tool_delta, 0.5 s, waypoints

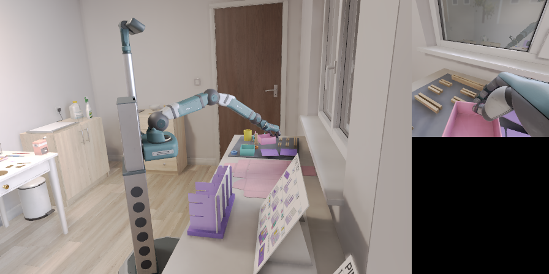R 443 563 1907, 15 81 57, 98 -5 -20, 0, tips 14 40 123, 20 51 124, 4 56 124. Base. Camera 669, -1 28 96, 100 5 0

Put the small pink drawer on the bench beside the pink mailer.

R532418334502499507500t504522489i500483491m500494497 B500500500
